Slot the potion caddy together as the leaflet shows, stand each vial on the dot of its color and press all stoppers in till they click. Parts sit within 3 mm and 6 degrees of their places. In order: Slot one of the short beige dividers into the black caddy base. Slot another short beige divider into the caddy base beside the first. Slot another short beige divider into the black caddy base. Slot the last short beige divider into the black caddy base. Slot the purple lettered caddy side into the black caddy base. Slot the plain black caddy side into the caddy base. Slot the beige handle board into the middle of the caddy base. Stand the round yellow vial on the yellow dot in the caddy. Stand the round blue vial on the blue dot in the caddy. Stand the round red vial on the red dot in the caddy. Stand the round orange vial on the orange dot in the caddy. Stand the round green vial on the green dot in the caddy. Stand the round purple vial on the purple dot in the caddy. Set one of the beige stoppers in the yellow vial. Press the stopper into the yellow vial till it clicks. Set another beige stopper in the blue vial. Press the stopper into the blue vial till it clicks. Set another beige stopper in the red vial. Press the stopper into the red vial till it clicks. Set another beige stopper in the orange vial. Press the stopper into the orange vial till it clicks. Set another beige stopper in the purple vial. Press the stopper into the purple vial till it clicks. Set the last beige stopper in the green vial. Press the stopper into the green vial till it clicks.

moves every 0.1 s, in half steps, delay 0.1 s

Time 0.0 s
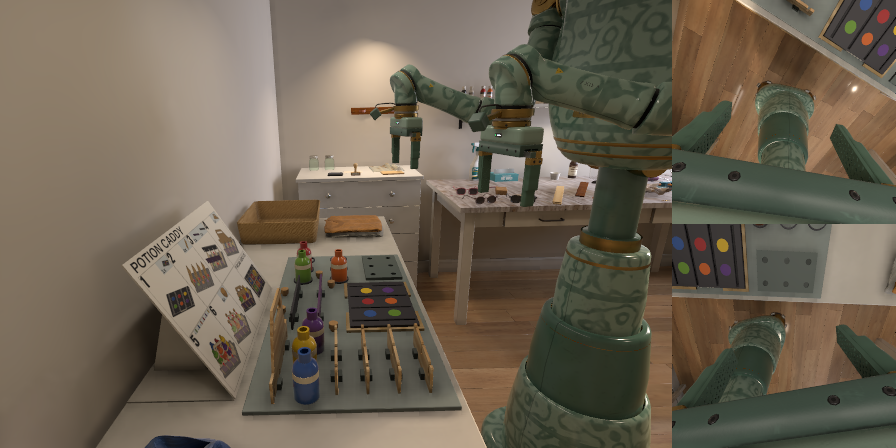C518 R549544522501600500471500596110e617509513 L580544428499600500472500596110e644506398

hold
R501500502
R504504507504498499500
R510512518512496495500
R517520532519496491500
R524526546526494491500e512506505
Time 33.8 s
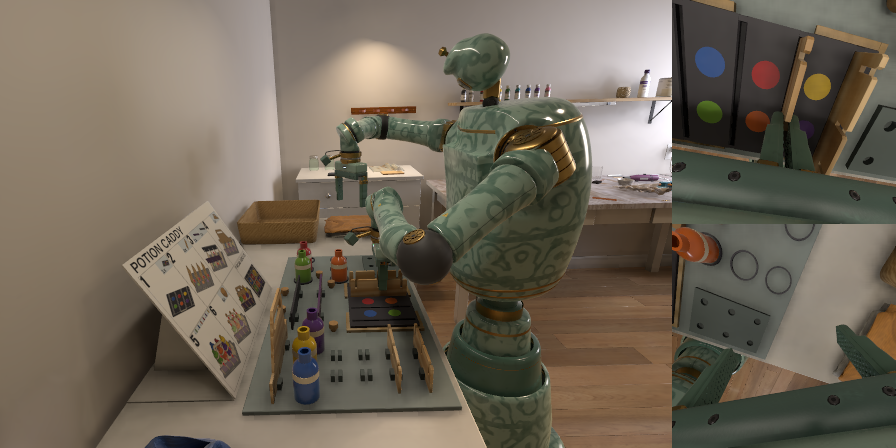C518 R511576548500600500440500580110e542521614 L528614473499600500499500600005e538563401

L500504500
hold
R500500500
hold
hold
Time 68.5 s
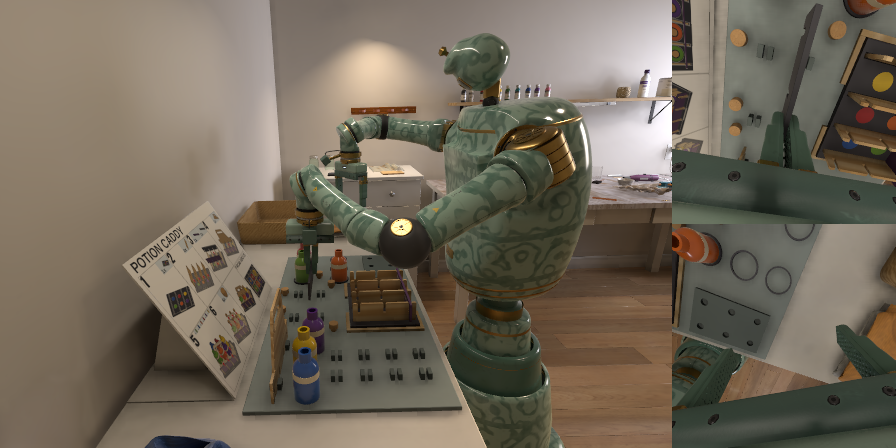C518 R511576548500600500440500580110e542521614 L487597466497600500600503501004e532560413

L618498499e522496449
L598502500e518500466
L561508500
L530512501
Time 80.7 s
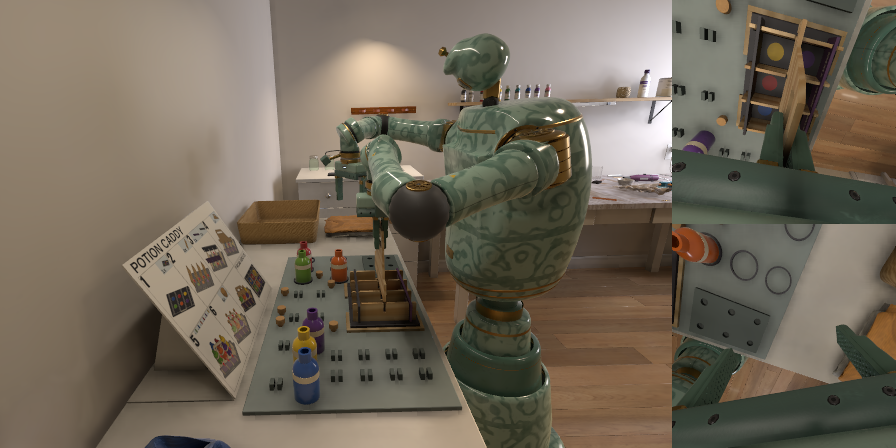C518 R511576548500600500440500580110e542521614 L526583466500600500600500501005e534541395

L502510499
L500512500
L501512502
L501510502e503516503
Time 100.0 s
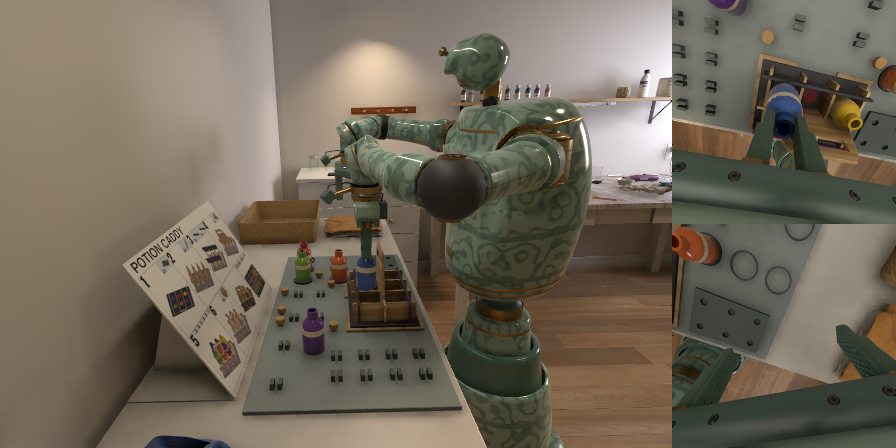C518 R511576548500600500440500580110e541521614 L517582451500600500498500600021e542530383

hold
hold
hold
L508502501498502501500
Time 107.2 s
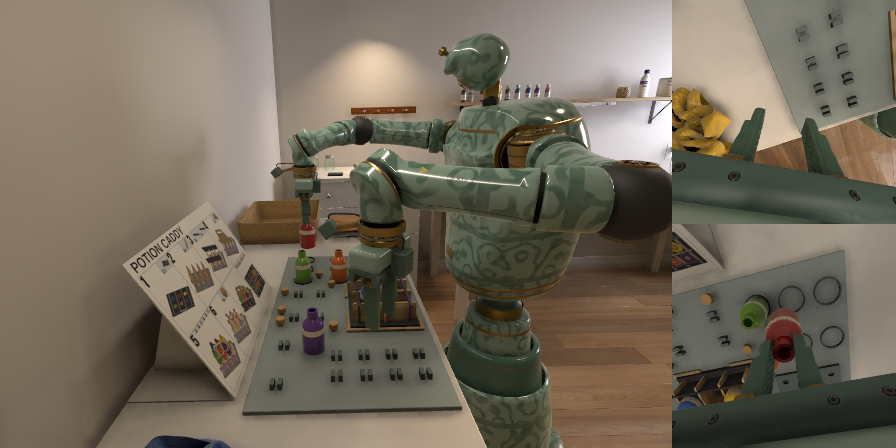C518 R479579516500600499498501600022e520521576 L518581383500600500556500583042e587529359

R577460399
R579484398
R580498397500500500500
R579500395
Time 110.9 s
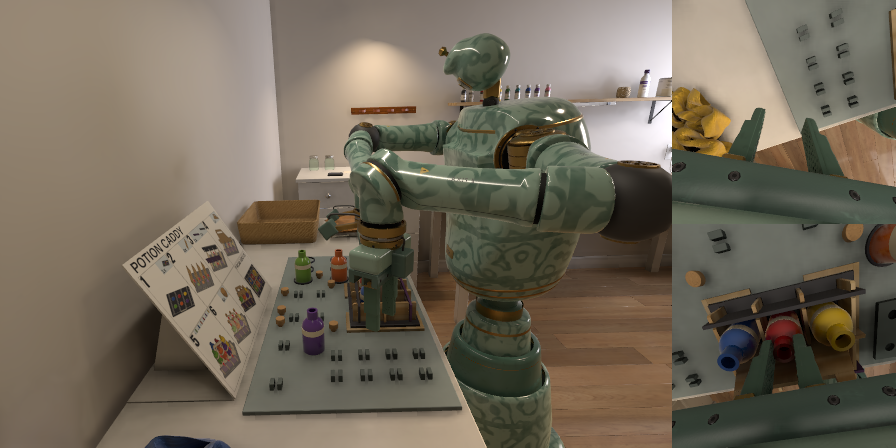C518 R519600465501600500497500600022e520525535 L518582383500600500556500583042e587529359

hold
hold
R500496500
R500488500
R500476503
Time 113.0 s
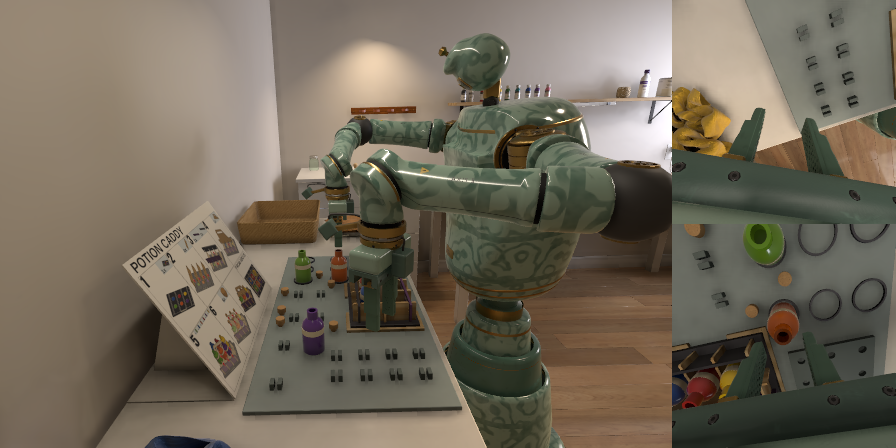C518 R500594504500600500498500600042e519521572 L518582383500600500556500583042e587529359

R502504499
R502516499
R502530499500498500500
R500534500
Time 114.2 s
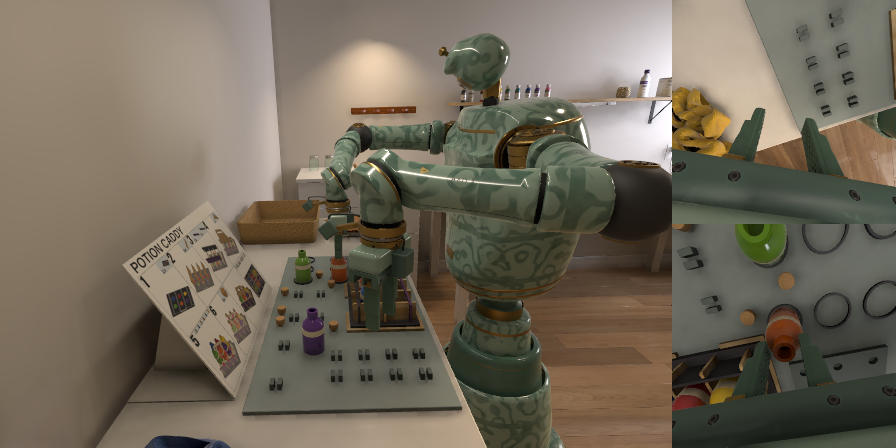C518 R500603503500600500497500600022e518527571 L518582383500600500556500583042e587529359

hold
hold
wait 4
R500490500
R501476502
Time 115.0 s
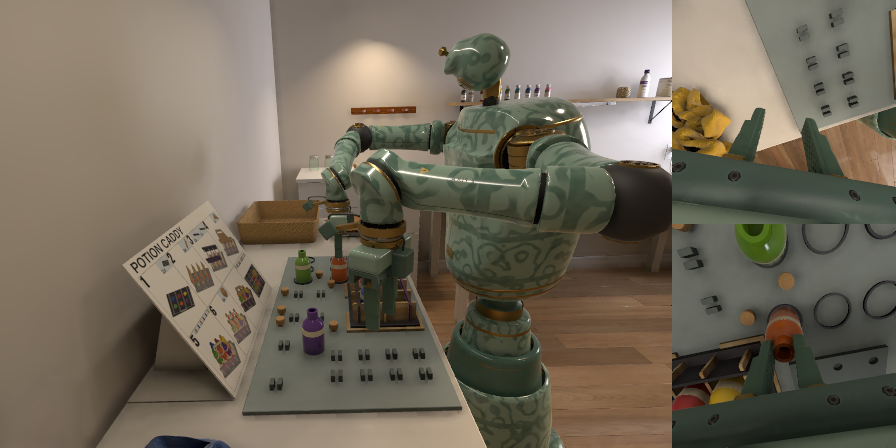C518 R500603504500600500497500600022e518527571 L518582383500600500556500583042e587529359

R507448505
R516422510
R542412524
R568418539
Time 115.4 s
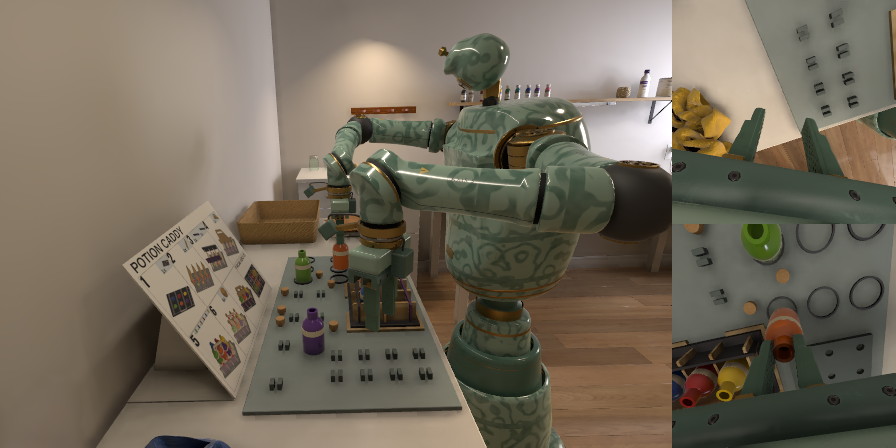C518 R503591505500600500497500600022e519520573 L518582383500600500556500583042e587529359

R589444545500500497500e524456553
R598474540
R592490521
R581496496
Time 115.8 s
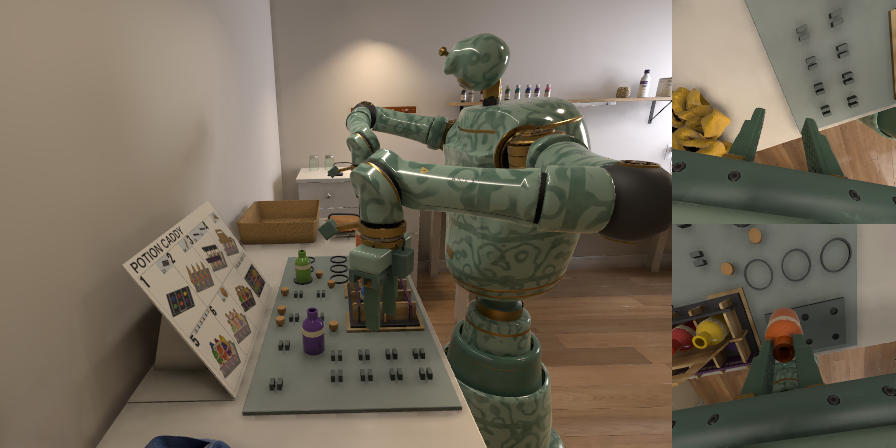C518 R521581514500600499497501600022e524510583 L518582383500600500556500583042e587529359

R568498463
R553500433
R536500403
R521500384e483498380
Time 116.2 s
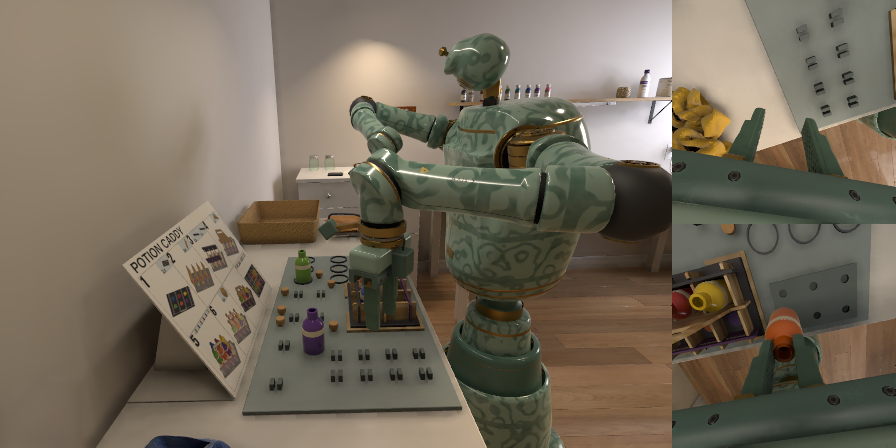C518 R534581504501600501497500600022e522506575 L518582383500600500556500583042e587529359

R511500372e491508370
R504500370e501514375
R499498379e508516390
R498500399
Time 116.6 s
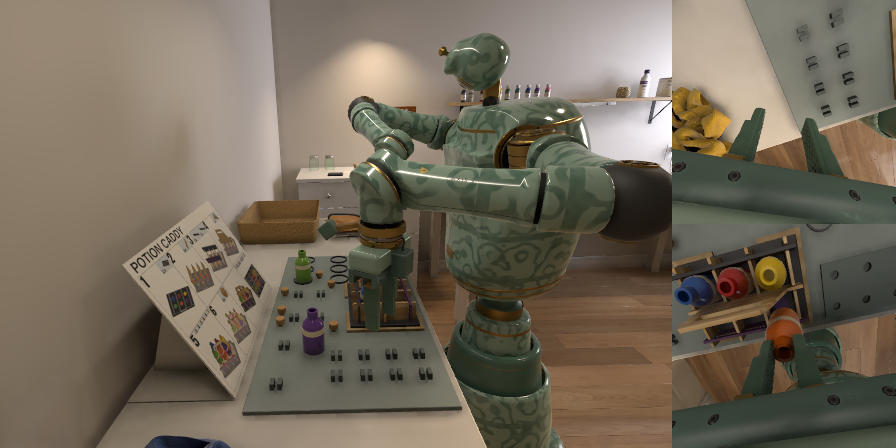C518 R536581477502600501497499600022e521506548 L518582383500600500556500583042e587529359

R499506438
R499512472
R499516493
R499514498
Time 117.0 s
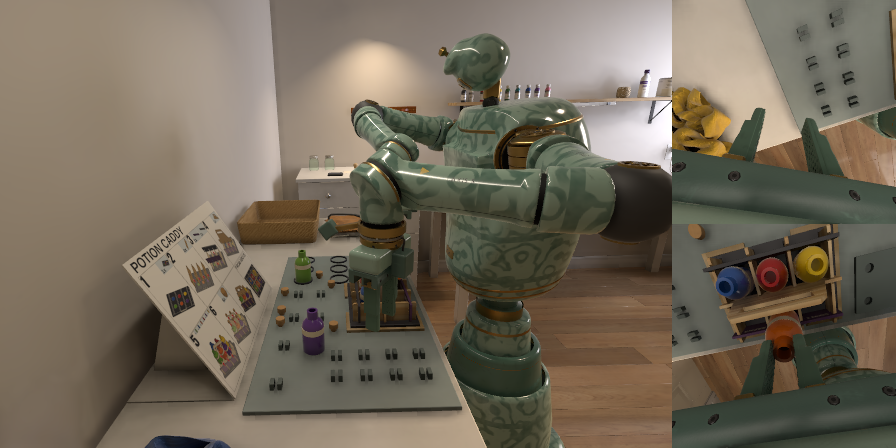C518 R536583466501600500497500600022e523509535 L518582383500600500556500583042e587529359

hold
hold
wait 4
R500498503
hold
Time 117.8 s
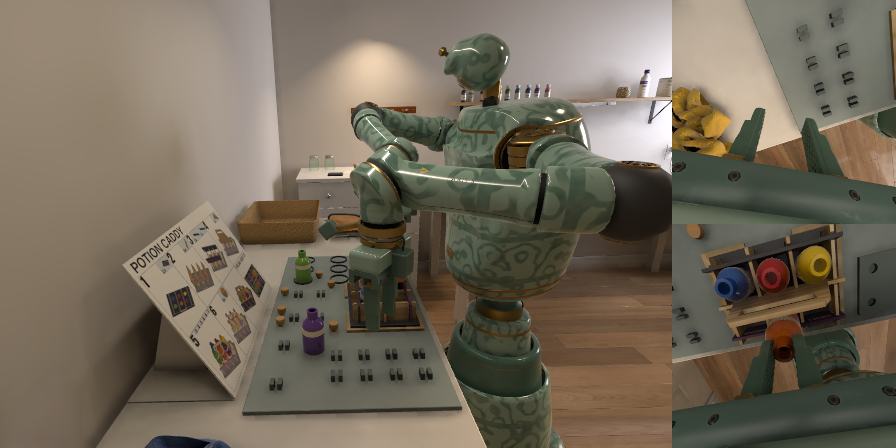C518 R536585466501600500497500600022e523511535 L518582383500600500556500583042e587529359

hold
hold
R494504500
R489508499
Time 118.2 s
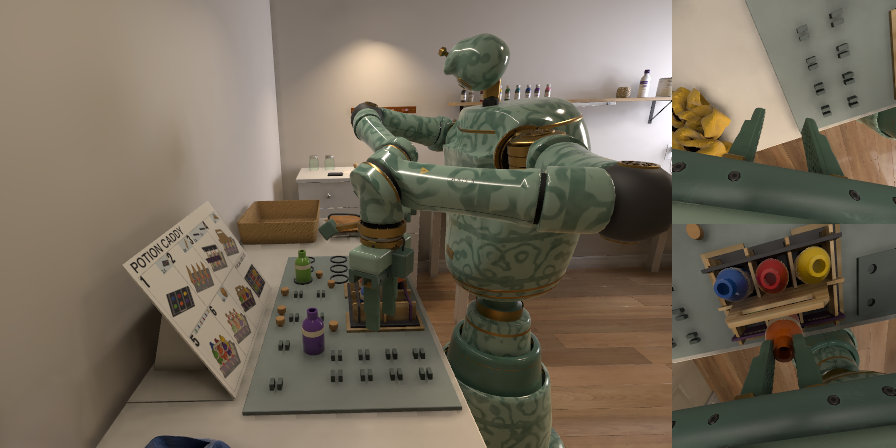C518 R536585466501600500497500600022e523511535 L518582383500600500556500583042e587529359

R492514499
R494522500
R497532500
R500538500
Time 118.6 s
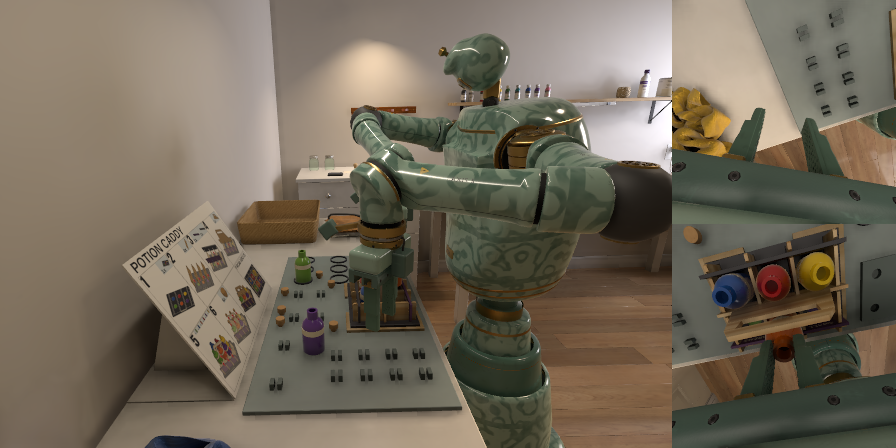C518 R534589466501600500497500600022e522513535 L518582383500600500556500583042e587529359

R503540500
R503538500
R500530500
R500522500
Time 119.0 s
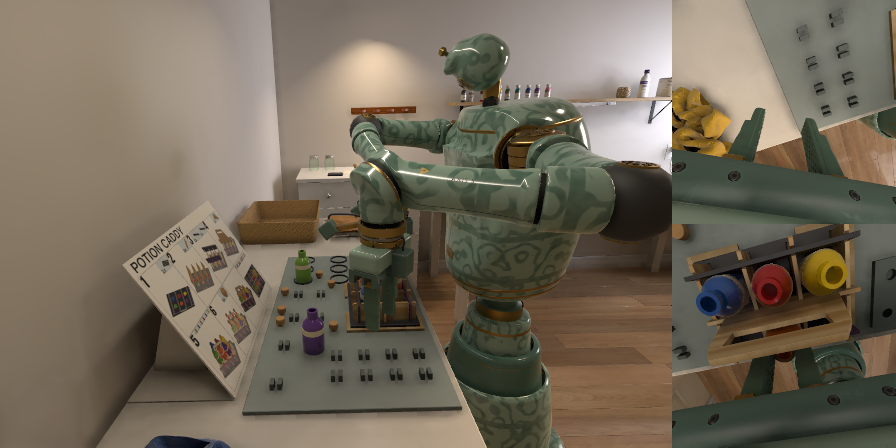C518 R534597466501600500497500600022e522519533 L518582383500600500556500583042e587529359

R501512502
R501506502
hold
R500502500
hold
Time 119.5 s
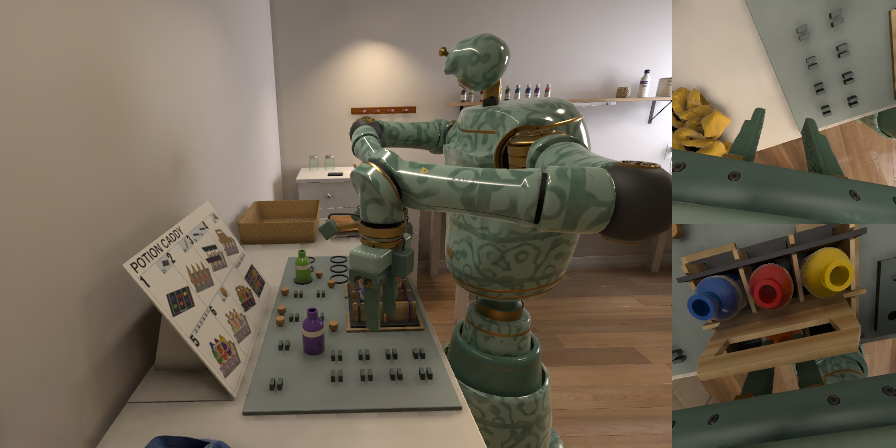C518 R534600466501600500497500600022e521521533 L518582383500600500556500583042e587529359

hold
R500498500
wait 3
R501500502500500500520
hold
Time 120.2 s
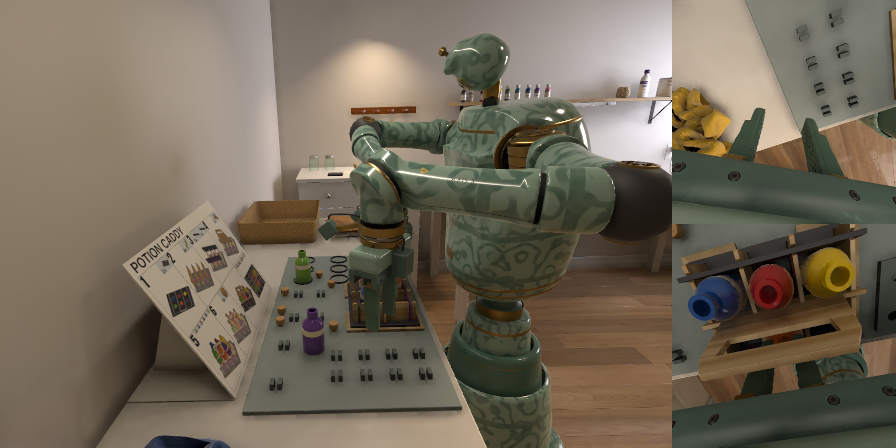C518 R534600466501600500497500600022e521521533 L518582383500600500556500583042e587529359

hold
R500494500
R500486500
R501460504
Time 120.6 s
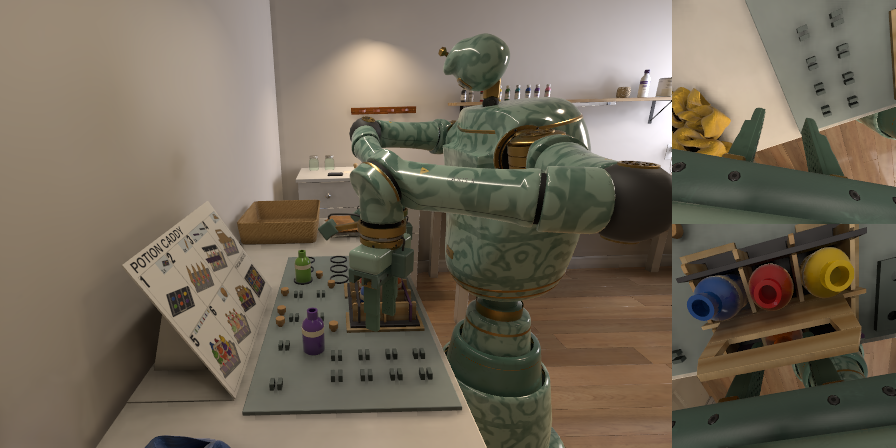C518 R534599466501600500497500600042e521521533 L518582383500600500556500583042e587529359

R502430509
R504416523
R506416540501502502500
R499436557
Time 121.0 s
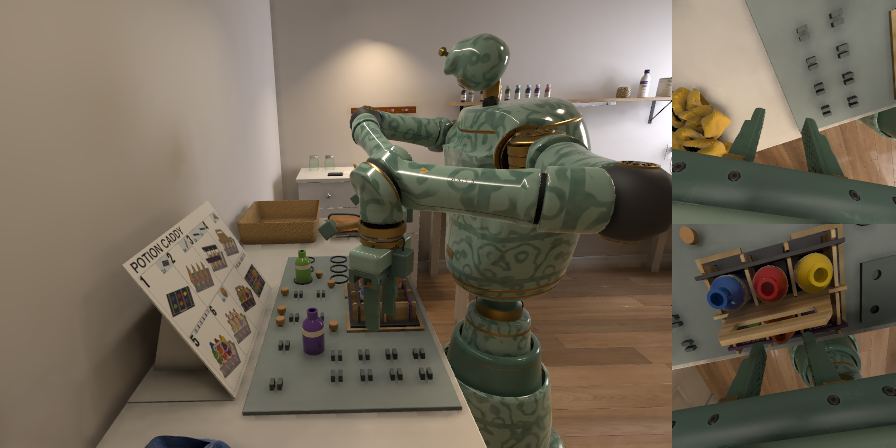C518 R534587468501600500497500600042e522512537 L518582383500600500556500583042e587529359

R491466569
R473488570
R454496569e491508576
R430500566e491522579
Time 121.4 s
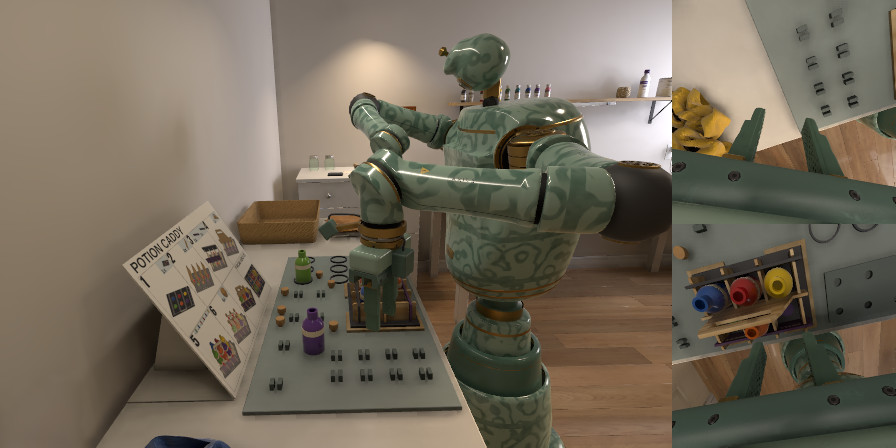C518 R531578481500600500498500600042e521504550 L518582383500600500556500583042e587529359

R406500562
R389508556
R384522547
R382536538
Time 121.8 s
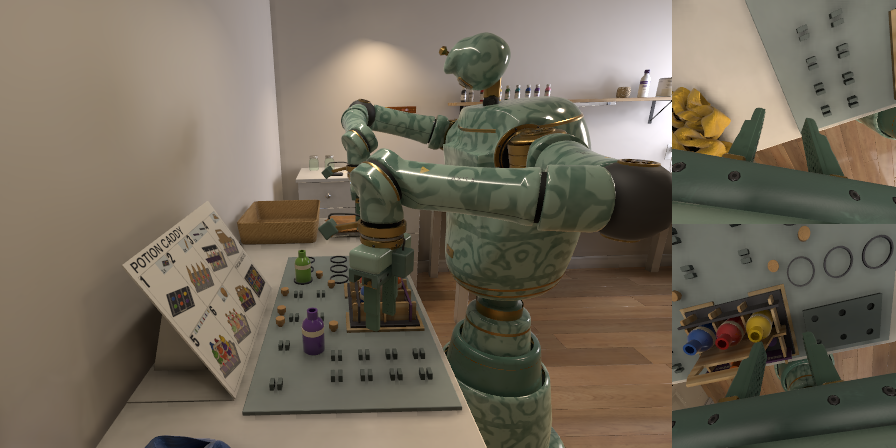C518 R512578493501600500498500600042e520509564 L518582383500600500556500583042e587529359

R383548535
R384554531500500503500
R387554528
R413542522
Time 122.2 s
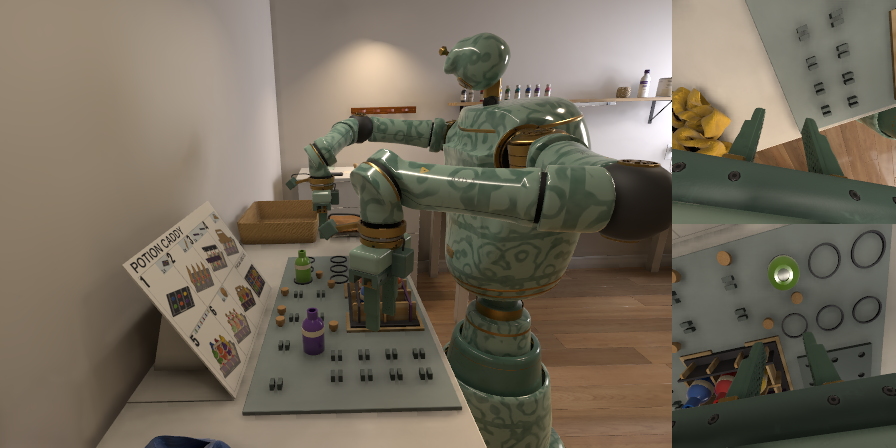C518 R488588501501600500498500600042e518520565 L518582383500600500556500583042e587529359

R445526513
R477510504
R493502501
hold
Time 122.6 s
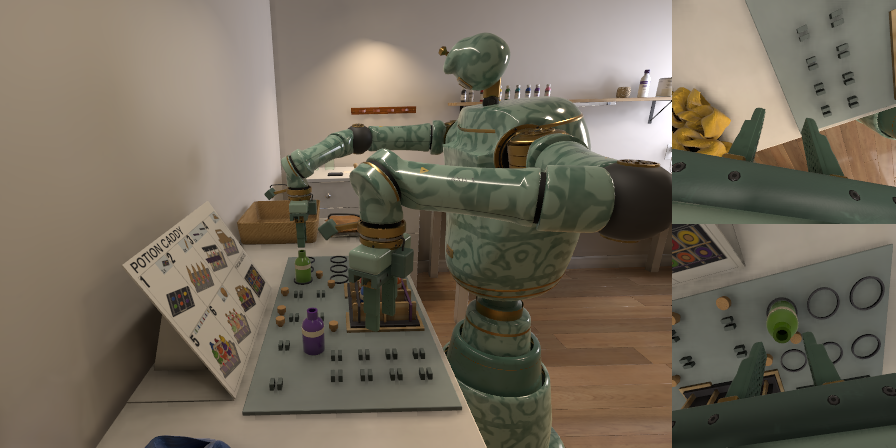C518 R475594504501600500498500600042e517527561 L518582383500600500556500583042e587529359

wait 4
R502498499
hold
hold
R500514497
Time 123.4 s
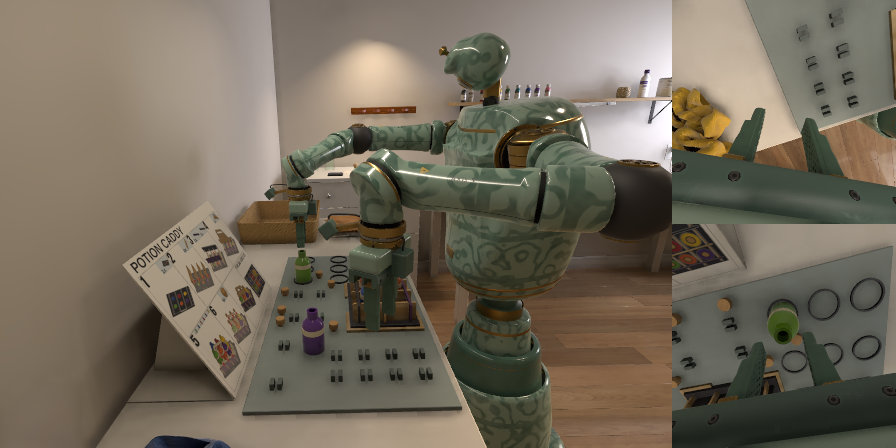C518 R475594504500600500498500600042e517527561 L518582383500600500556500583042e587529359

R499528498
R500536500
R500534500500498500500
R502526499
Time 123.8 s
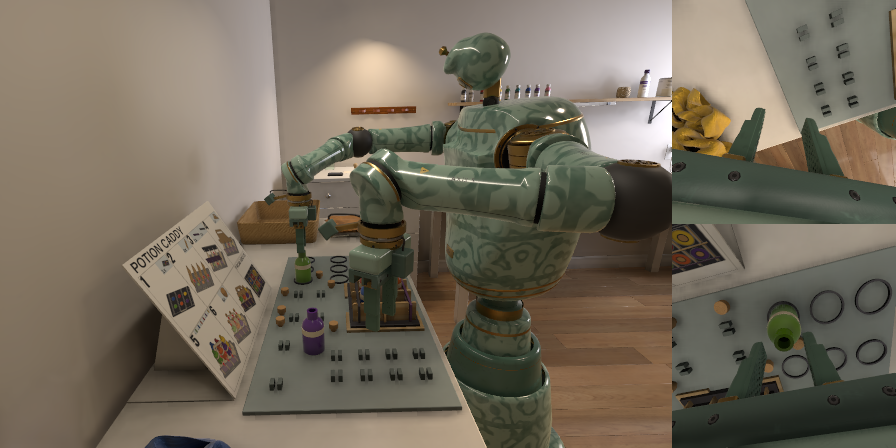C518 R474599504500600500498500600042e517530560 L518582383500600500556500583042e587529359

R502516499
R500506500
hold
hold
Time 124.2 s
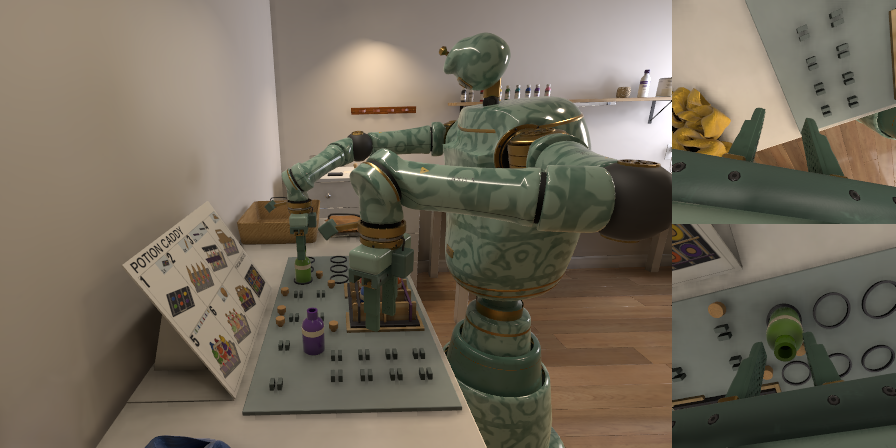C518 R474603503500600500497500600042e517532560 L518582383500600500556500583042e587529359

R501500502500500500460
R501500502500500500460
R501498502500500500473
hold
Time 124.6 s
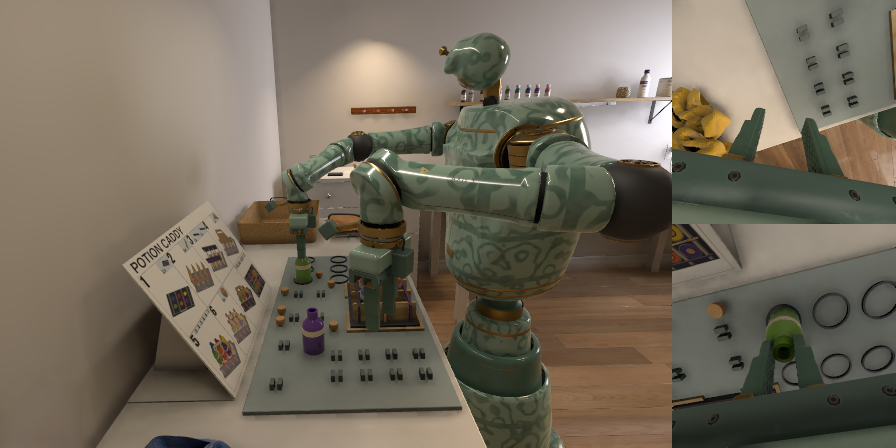C518 R474603503500600500497500600022e517532560 L518582383500600500556500583042e587529359

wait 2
R502490499
R502476499
R503448500
R509424498
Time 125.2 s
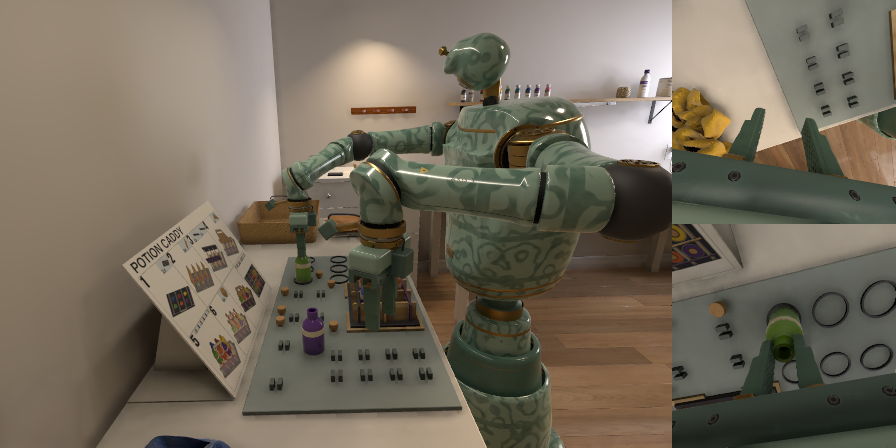C518 R475601503500600500497500600022e517531560 L518582383500600500556500583042e587529359

R532410485
R559408473
R583416465
R598426458
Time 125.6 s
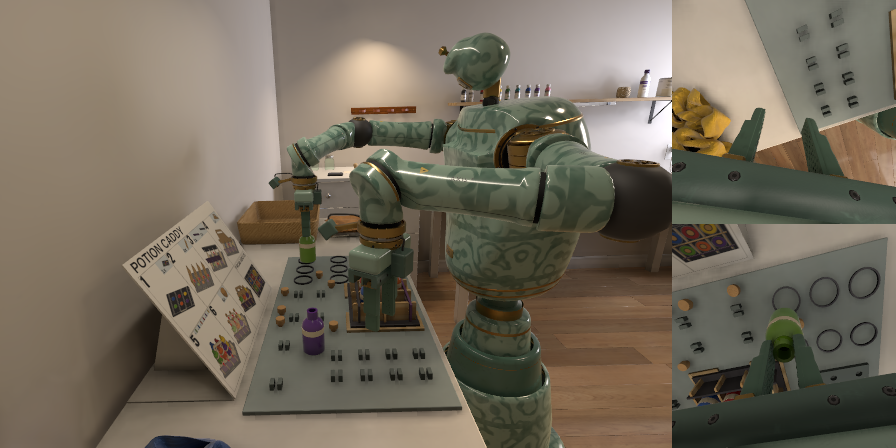C518 R481584501500600499497501600022e518520563 L518582383500600500556500583042e587529359

R606434454
R606436451
R606436448500502497500
R605438444
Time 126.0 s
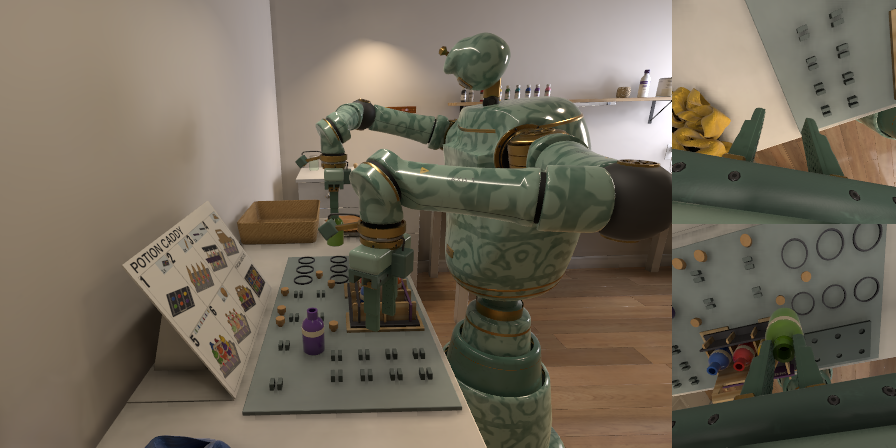C518 R501569491500600500497500600022e520507561 L518582383500600500556500583042e587529359

R605450438
R604466434
R593482428
R576496426
